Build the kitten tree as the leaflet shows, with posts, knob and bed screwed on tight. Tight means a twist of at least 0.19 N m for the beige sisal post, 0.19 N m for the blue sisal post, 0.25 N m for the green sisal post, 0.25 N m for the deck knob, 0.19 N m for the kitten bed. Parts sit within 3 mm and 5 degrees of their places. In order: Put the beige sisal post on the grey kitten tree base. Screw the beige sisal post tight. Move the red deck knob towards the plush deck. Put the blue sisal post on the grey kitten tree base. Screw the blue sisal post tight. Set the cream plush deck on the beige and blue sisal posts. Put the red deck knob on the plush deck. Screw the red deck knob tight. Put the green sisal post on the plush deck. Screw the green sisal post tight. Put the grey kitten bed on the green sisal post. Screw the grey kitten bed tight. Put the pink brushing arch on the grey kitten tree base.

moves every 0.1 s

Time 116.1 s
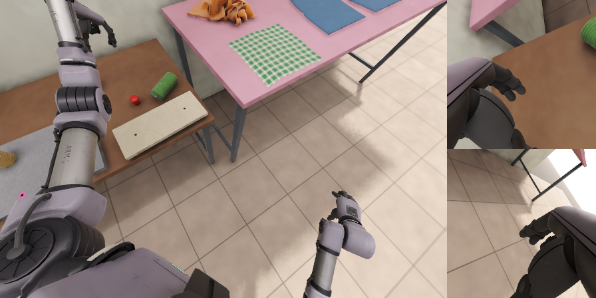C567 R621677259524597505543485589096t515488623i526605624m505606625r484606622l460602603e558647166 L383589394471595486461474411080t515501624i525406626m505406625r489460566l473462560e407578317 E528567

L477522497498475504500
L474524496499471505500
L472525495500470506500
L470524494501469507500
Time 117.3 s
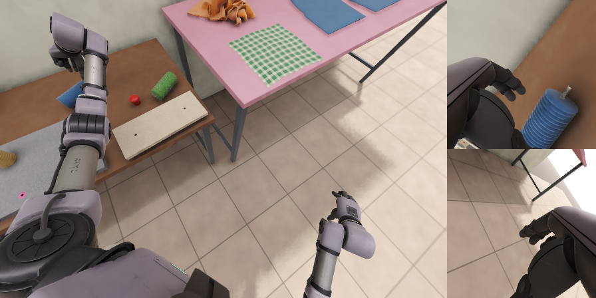C567 R621677259524597505543485589096t515488623i526605624m505606625r484606622l460602603e558647167 L344612385466590473576509436080t515501624i525406626m505406625r489460566l473462560e399596308 E528567

L479503495510487512500
L484502496508491509500
L491501498505495505500
hold
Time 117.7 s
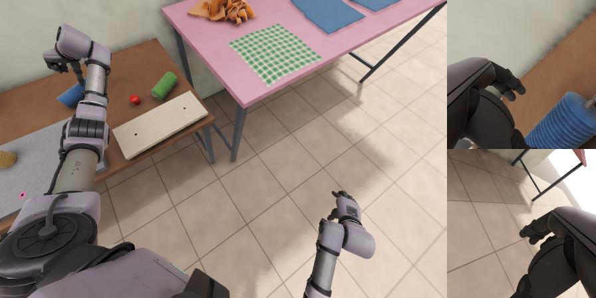C567 R621677259524597505543485589096t515488623i526605624m505606625r484606622l460602603e558647167 L338613384459588477581524447080t515501624i525406626m505406625r489460566l473462560e396599306 E528567

hold
hold
L501512500499500500500
L502524500
L502529499
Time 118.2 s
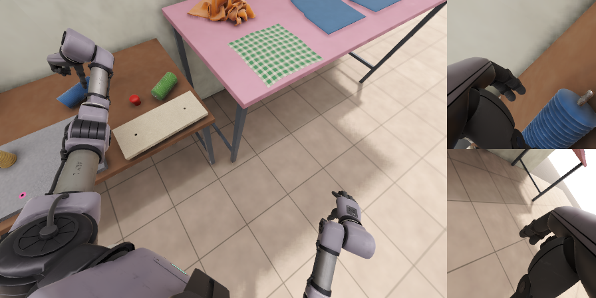C567 R621677259524597505543485589096t515488623i526605624m505606625r484606622l460602603e558647167 L338618384459588476582524447080t515501624i525406626m505406625r489460566l473462560e397600305 E528567

L501527499
L500523500500500501500
L500518501
L500509501
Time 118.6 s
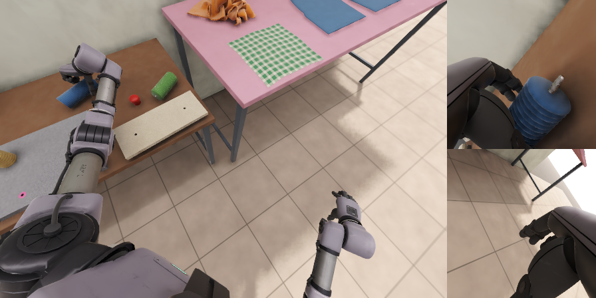C567 R621677259524597505543485589096t515488623i526605624m505606625r484606622l460602603e558647167 L339628384458588476581524447080t515501624i525406626m505406625r489460566l473462560e398604304 E528567

L500503500
hold
hold
Lt500498500m500502500
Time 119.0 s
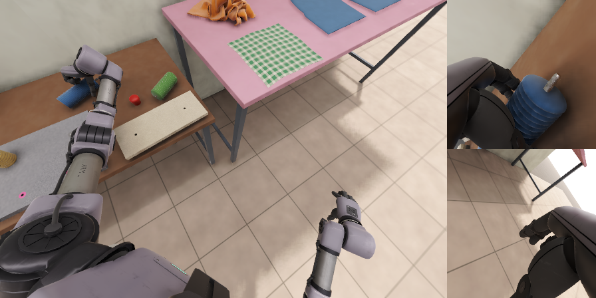C567 R621677259524597505543485589096t515488623i526605624m505606625r484606622l460602603e558647167 L339628384458588476581524447079t515501624i525406626m505406625r489460566l473462560e398604304 E528567

Lt500494500i500504500m500505500
Lm500505500
Lt500495500i500504500m500505500
Lt500495500i500504500m500505500
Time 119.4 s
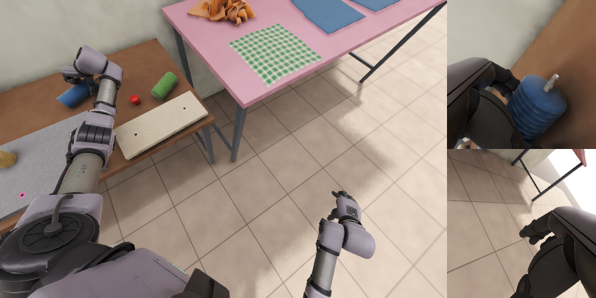C567 R621677259524597505543485589096t515488623i526605624m505606625r484606622l460602603e558647167 L339628384458588476581524447068t515494624i524411626m505412625r489460566l473462560e398604304 E528567

Lt500495500i500504500m500505500
Lt500495500i500504500m500505500
Lt500495500i500504500m500505500
Lt500495500i500504500m500505500
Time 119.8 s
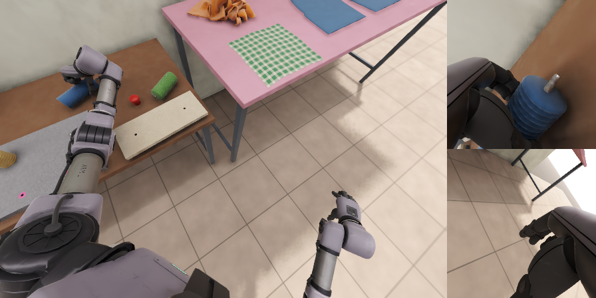C567 R621677259524597505543485589096t515488623i526605624m505606625r484606622l460602603e558647167 L339628384458588476581524447056t515488624i524416626m505418625r489460566l473462560e398604303 E528567

Lt500496500i500504500m500505500
Lt500501500i500505500m500501500
Li500505500m500499500
Li500501500
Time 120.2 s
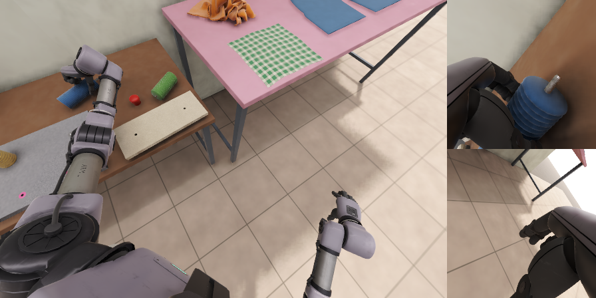C567 R621677259524597505543485589096t515488623i526605624m505606625r484606622l460602603e558647167 L339628384458588476581524447055t515489624i523420626m505419626r489460566l473462560e398604303 E528567

Lt501484498i500505499m500508498r500500499l500500499
Lt502468494i499512498m500515496r500500497l500500497
Lt503459488i499519496m500520494
Lt503461489r500500497l500500498
Lt503460488i498521496m500522494r500500497l500500498
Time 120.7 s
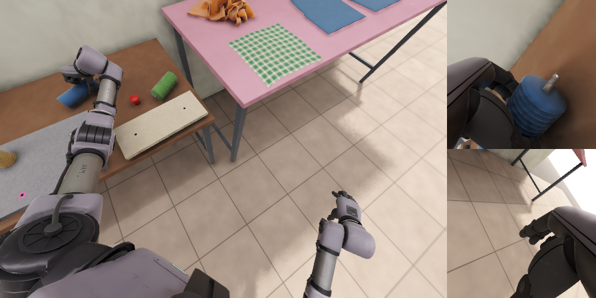C567 R621677259524597505543485589096t515488623i526605624m505606625r484606622l460602603e558647167 L339629384458588476581524447049t515485624i523421625m505420625r489459563l473462557e398604304 E528567

L500498500l500500498
L500491500r500500497l500500498
L500482501
L500472501t504459487i499519496m500521494r500499497l500499498
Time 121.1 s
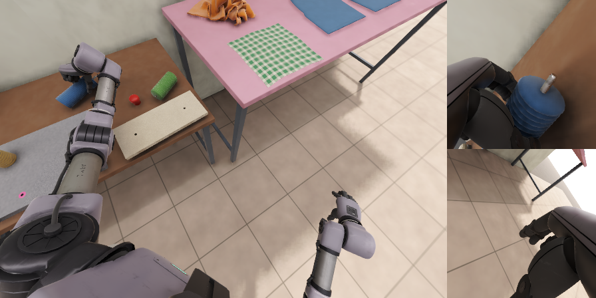C567 R621677259524597505543485589096t515488623i526605624m505606625r484606622l460602603e558647167 L339625384458588476581524447049t514486624i523422625m505421625r489459559l473462554e397603304 E528567

L499467501
L499467501
L500472500r500499499l500499498
L500483500
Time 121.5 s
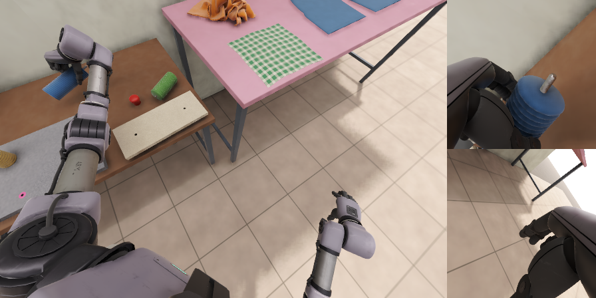C567 R621677259524597505543485589096t515488623i526605624m505606625r484606622l460602603e558647167 L339612384458588476581524447049t514485624i523422625m505421625r488458557l473461552e397599306 E528567

L500494500
hold
hold
hold
R500498501 L500498500
